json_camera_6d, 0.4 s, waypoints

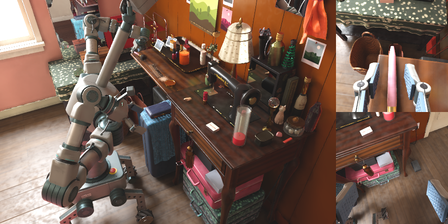R -90 33 986, 75 39 53, 15 67 -72, 96. L -223 -428 1876, -35 24 91, 84 -35 41, 38. Base. Camera 1619, -3 -79 -62
{"right": {"position": [-0.090, 0.033, 0.986], "rotation": [0.638, -0.628, -0.446, 0.154, 0.672, -0.725], "gripper": 0.096}, "left": {"position": [-0.223, -0.428, 1.876], "rotation": [-0.413, -0.907, 0.077, 0.842, -0.348, 0.412], "gripper": 0.038}, "base": [0.000, 0.000, 0.000]}

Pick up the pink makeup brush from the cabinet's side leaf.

{"right": {"position": [-0.090, 0.033, 0.987], "rotation": [0.638, -0.627, -0.447, 0.154, 0.673, -0.724], "gripper": 0.096}, "left": {"position": [-0.224, -0.415, 1.887], "rotation": [-0.408, -0.910, 0.075, 0.846, -0.347, 0.404], "gripper": 0.038}, "base": [0.000, 0.000, 0.000]}
